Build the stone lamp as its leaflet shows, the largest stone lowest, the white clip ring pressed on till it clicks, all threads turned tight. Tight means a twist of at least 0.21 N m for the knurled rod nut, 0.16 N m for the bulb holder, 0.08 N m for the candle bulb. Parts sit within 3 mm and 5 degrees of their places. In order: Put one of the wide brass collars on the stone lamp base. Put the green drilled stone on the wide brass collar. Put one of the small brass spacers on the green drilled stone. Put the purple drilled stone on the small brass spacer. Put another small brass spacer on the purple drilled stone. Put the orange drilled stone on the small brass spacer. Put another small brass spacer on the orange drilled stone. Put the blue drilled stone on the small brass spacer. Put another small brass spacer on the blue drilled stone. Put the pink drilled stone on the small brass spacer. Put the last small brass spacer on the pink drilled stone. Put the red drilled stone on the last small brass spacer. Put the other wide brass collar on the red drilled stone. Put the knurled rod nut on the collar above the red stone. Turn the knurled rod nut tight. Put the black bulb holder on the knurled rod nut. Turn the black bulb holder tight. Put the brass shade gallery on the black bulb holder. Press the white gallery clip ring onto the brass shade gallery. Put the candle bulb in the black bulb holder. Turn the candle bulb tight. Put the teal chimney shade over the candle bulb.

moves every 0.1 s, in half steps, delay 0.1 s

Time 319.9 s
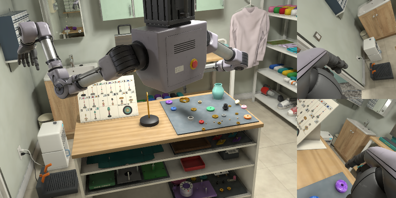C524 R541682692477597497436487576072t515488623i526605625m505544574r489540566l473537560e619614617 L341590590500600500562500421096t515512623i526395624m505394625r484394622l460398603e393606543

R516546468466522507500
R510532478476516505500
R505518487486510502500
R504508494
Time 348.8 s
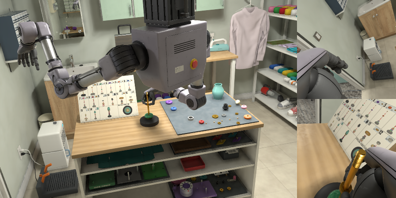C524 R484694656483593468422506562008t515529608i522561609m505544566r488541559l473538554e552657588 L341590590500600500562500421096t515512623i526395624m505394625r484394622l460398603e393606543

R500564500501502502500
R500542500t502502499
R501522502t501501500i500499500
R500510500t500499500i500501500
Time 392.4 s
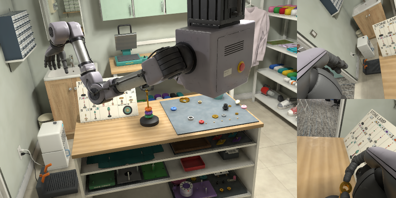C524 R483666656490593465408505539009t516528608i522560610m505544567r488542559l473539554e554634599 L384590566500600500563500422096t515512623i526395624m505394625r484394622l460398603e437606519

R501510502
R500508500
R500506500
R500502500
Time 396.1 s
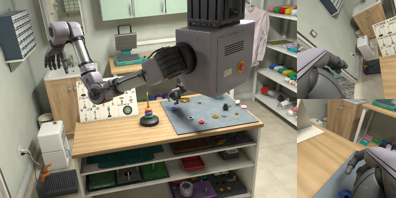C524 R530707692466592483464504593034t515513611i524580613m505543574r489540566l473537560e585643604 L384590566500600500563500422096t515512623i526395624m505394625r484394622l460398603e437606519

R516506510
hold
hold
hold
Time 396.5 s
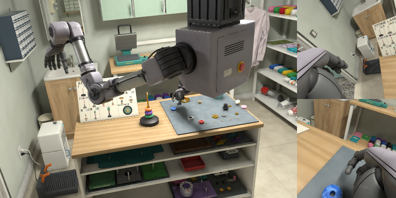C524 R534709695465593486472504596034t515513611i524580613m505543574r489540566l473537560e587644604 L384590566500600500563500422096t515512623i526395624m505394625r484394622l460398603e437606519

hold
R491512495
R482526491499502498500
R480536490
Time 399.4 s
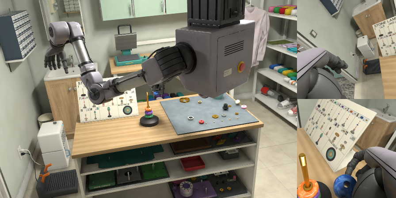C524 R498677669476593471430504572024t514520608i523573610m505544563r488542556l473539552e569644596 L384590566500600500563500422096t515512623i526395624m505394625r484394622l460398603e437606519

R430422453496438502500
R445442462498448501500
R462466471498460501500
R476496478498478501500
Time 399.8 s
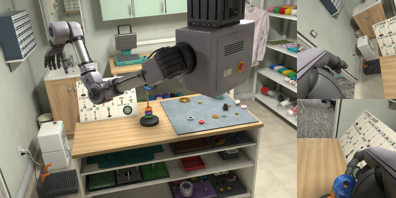C524 R486663659489592463408504539025t515519608i523573610m505545563r488543556l472539551e557634602 L384590566500600500563500422096t515512623i526395624m505394625r484394622l460398603e437606519

R483514482
R491514486
R496504495
hold
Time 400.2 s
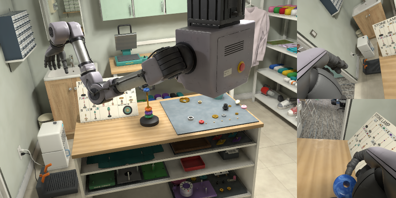C524 R483665656491592462406504533025t515519608i523573610m505545563r488543556l472539551e554633602 L384590566500600500563500422096t515512623i526395624m505394625r484394622l460398603e437606519

hold
R503502501499500498500
R505506502500500496500
R504510500
R502512499
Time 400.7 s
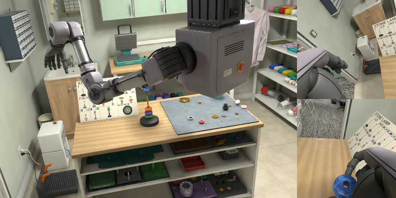C524 R484665656492592462406506533025t515519608i523573610m505545563r488543556l472539551e554632602 L384590566500600500563500422096t515512623i526395624m505394625r484394622l460398603e437606519

R500512500
R500508500
hold
hold
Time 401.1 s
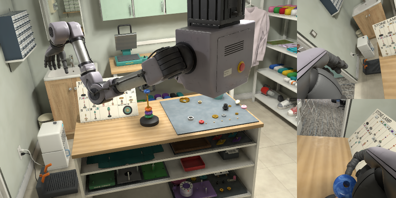C524 R484668656493592462406506533025t515519608i523573610m505545563r488543556l472539551e554633601 L384590566500600500563500422096t515512623i526395624m505394625r484394622l460398603e437606519

hold
R500534500
R500570500501498502500
R502594499501498502500
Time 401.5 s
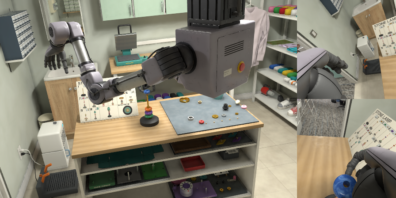C524 R484670656492592462406506533025t515519608i523573610m505545563r488543556l472539551e555633601 L384590566500600500563500422096t515512623i526395624m505394625r484394622l460398603e437606519

R501594502504500503500
R500578500
R500558500t501506499i500494498l500501500
R500528500t500502500i500498500
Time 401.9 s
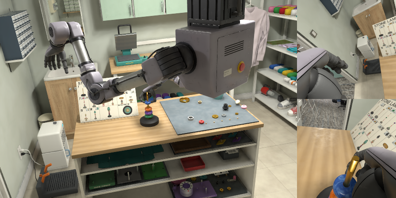C524 R484689656492592463405505532025t515519608i523573610m505545563r488543556l472539551e555633602 L384590566500600500563500422096t515512623i526395624m505394625r484394622l460398603e437606519

R500510500t500499500i500501500l500499500
R500502500l500499500
Rt500499500i500501500
Rt500499500
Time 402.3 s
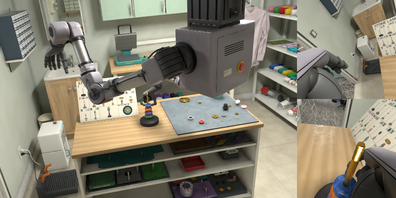C524 R484693656491593463405504532027t515518609i523575610m505545563r488543556l472539551e555633602 L384590566500600500563500422096t515512623i526395624m505394625r484394622l460398603e437606519

Rt500497500i500503500
Rt500495502i500505502m500499503r500499503l500499502
Rt500496502m500498507r500499505l500499505
Rt500498501i500502501m500498507r500499506l500499506
R500498504m500499507r500499505l500499505
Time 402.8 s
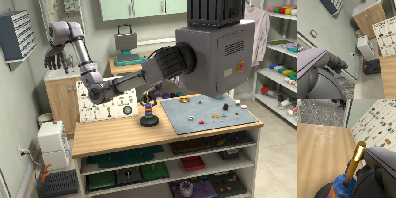C524 R484693656491593463406504532033t515513610i524579612m505544566r488542558l473538553e555633602 L384590566500600500563500422096t515512623i526395624m505394625r484394622l460398603e437606519

R503492521t500501500i500499500m500500505r500499505l500500504
R512484539500502500500t501503498i500498498m500501504r500498504
R530484546500508500500t500506498i499494498r500499503
R555492536500516500500t500509498i499491498l500500501
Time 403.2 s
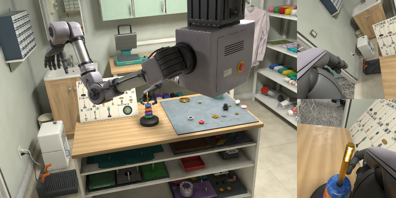C524 R485691660491593463406504533032t515514610i524579611m505543573r489541565l473538559e555630606 L384590566500600500563500422096t515512623i526395624m505394625r484394622l460398603e437606519

R587506517500530500500t500504500i500496500
R611514497500540500500t500505500i499496500
R628518486500546500500i500497500
R626516487500546500500
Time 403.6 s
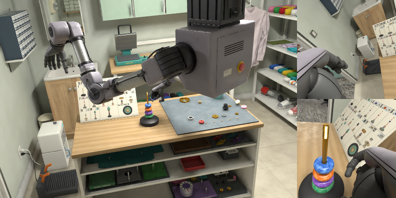C524 R502691665484593466414504551022t515521608i523572610m505544574r489540566l473538560e571642600 L384590566500600500562500422096t515512623i526395624m505394625r484394622l460398603e437606519

R630518490498546501500t500498500
R629520488498546501500t501501500i500496499m500500499r500500499l500500499
R629518488498546501500t500499500i500499500m500499500r500500501
R629518488500546500500i500499500r500500501
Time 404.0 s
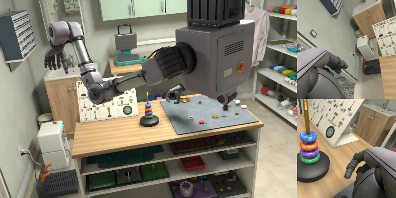C524 R528695663474593473436504577019t515522608i523568610m505544574r489540566l473538560e597652587 L384590566500600500562500422096t515512623i526395624m505394625r484394622l460398603e437606519

R627518489500546500500t500501500i500502500m500500501r500500501
R625518488500548500500l500500501
R625518488500546500500i500501500r500500499
R625518488500546500500
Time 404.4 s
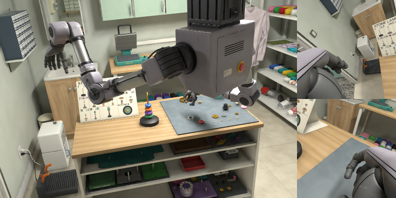C524 R556698661466593484466504594017t516524608i523568609m505543575r489540567l473538559e624651576 L384590566500600500562500422096t515512623i526395624m505394625r484394622l460398603e437606519

R627518489500546500500
R623518489500546500500
R625518488500546500500
R626518487500548500500
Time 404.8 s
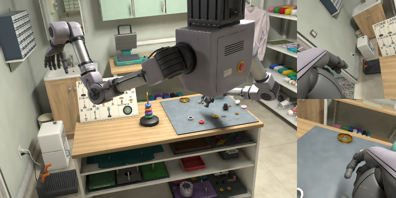C524 R585702659462593497504504600017t516524608i523569609m505544575r489540566l473538560e651637568 L384590566500600500562500422096t515512623i526395624m505394625r484394622l460398603e437606519

R625518488500548500500
R621518490498546501500
R623518489498548501500
R621516490500546500500
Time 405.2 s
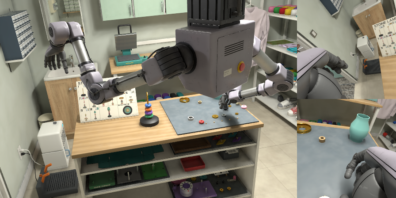C524 R609706657463593508533505594017t516524608i523569609m505544575r489540566l473538560e661627568 L384590566500600500563500422096t515512623i526395624m505394625r484394622l460398603e437606519

R608516489500542500500
R591512492500536500500
R572510493500528500500
R553506495502520499500
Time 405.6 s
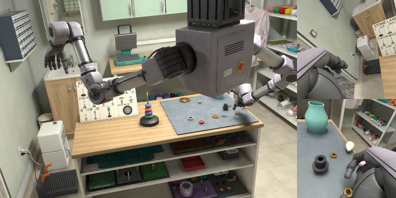C524 R632709655467593518560505580017t516524608i523569609m505544575r489540566l473538560e669617569 L384590566500600500563500422096t515512623i526395624m505394625r484394622l460398603e437606519

R528504498500512500500
hold
hold
hold
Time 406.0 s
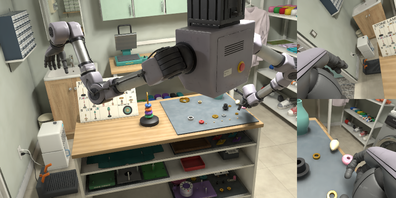C524 R639710655469592522567505574017t516524608i523569609m505544575r489540566l473538560e670615569 L384590566500600500563500422096t515512623i526395624m505394625r484394622l460398603e437606519

R495514503499500498500
R488526508
R481538511
R482544513
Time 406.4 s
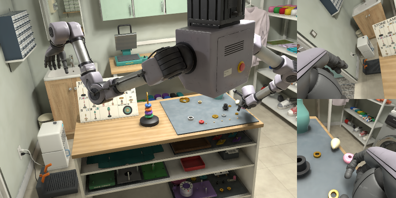C524 R638712655469593521567505574017t516524608i523569609m505544575r489540566l473538560e667619568 L384590566500600500563500422096t515512623i526395624m505394625r484394622l460398603e437606519

R484542508
R491534504t500501500i500499500
R498522501t500505500i500495500
R500512500
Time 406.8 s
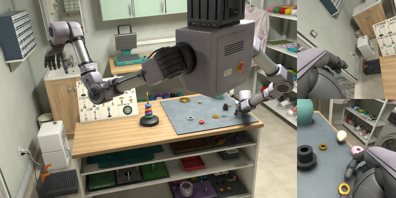C524 R635721657469593521567505574017t516524608i523568609m505544575r489540566l473538560e659630565 L384590566500600500563500422096t515512623i526395624m505394625r484394622l460398603e437606519

Ri500495500
Ri500495500
Ri500495500
Rt499498500i500499500
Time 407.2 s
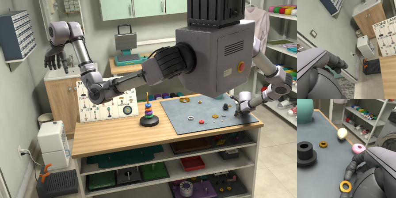C524 R635722657469593521567505574010t516528608i522563610m505544575r489540566l473538560e657632565 L384590566500600500563500422096t515512623i526395624m505394625r484394622l460398603e437606519

Rt500501499i500499499m500500498r500500499l500500499
Rt500502499i500498498m500500497r500500497l500500497
R500498500t500504499i500496499m500500497
R500478500i500497499m500500497r500500497
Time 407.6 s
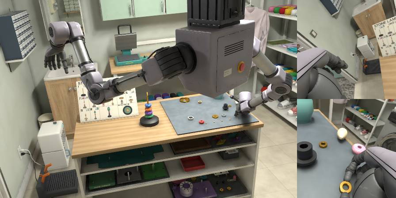C524 R635722657470593521567505574010t516528608i522561609m505544572r489540564l473538558e657632565 L384590566500600500563500422096t515512623i526395624m505394625r484394622l460398603e437606519

R496458500m500500497r500500497l500500498
R476450500499490498500m500500497r500501498
R450450501500480500500l500501498
R419454502500470500500
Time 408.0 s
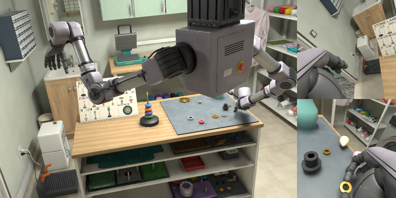C524 R632714657469593520564505577009t515528608i522561609m505544569r489541561l473538556e662626566 L384590566500600500563500422096t515512623i526395624m505394625r484394622l460398603e437606519

R395456503500462500500
R384460503500458500500
R382458502500456500500
R380458503501456502500
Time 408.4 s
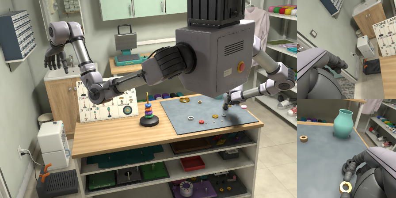C524 R610705657465593511540504591009t515528608i522561609m505544568r489541561l473539555e661627567 L384590566500600500563500422096t515512623i526395624m505394625r484394622l460398603e437606519

R380458503499456503500
R380458503498456501500
R383458504500456500500
R382458502500456500500
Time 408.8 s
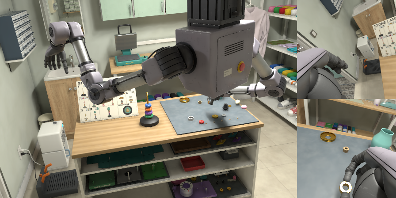C524 R584696657463593499510505599009t515528608i522561609m505544568r489541561l473539555e652637568 L384590566500600500563500422096t515512623i526395624m505394625r484394622l460398603e437606519

R380456503500456500500
R380456503500456500500t501503499i500497499
R380458503500454500500m500500499r500500499
R377458502500454500500t501504499i499496499l500500499
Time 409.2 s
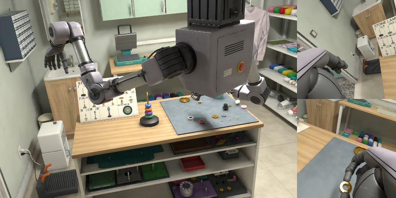C524 R559687657465593488477505597009t515528608i522561609m505544568r489541561l473539555e633648573 L384590566500600500563500422096t515512623i526395624m505394625r484394622l460398603e437606519

R382458502500456500500m500500498
R384458502500458500500t501503499
R378456504500456500500t501504499
R380460503500456500500t501503499
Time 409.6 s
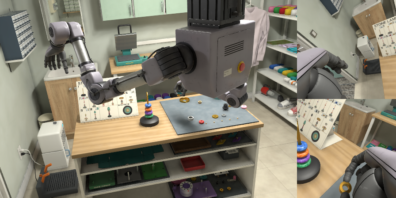C524 R533678657471593477447504585009t515528608i522560610m505544567r488541560l473539554e606654581 L384590566500600500563500422096t515512623i526395624m505394625r484394622l460398603e437606519

R380458503500456500500i500497498m500500501
R381458501500458500500
R382458502500458500500t501504499i500496498
R384460502500458500500
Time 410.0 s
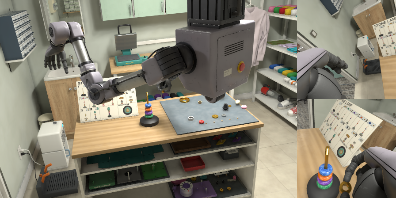C524 R508669657480593469423505564009t515528608i522560610m505544567r488541560l473539554e578649590 L384590566500600500563500422096t515512623i526395624m505394625r484394622l460398603e437606519

R391460503500460500500m500500499r500501499
R418474499500468500500
R448492498500478500500
R468512493
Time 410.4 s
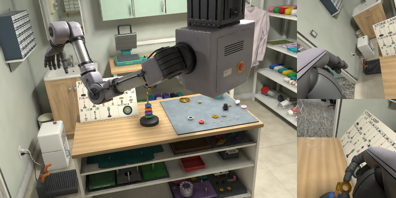C524 R487662657489593465409505541009t516528608i522560610m505544566r488542559l473539554e558636599 L384590566500600500563500422096t515512623i526395624m505394625r484394622l460398603e437606519

R479522492t501503499i500497499
R490518493
Rm500500501r500499501
Rl500500501
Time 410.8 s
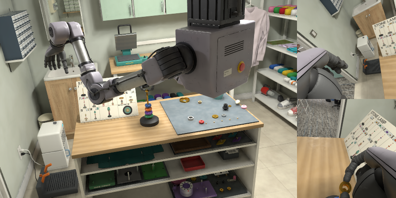C524 R484666656490593464408505538009t516528608i522560610m505544566r488542559l473539554e554634599 L384590566500600500563500422096t515512623i526395624m505394625r484394622l460398603e437606519

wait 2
R501504502499498498500
R499506503496498497500
R499508503
R500512500
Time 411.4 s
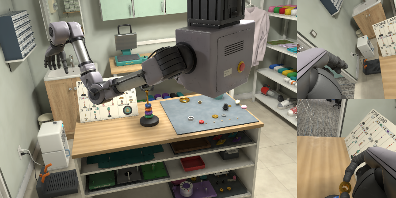C524 R484666656491593463408506538009t516528608i522560610m505544567r488541560l473539555e554633600 L384590566500600500563500422096t515512623i526395624m505394625r484394622l460398603e437606519

R500512500
R500508500
hold
hold
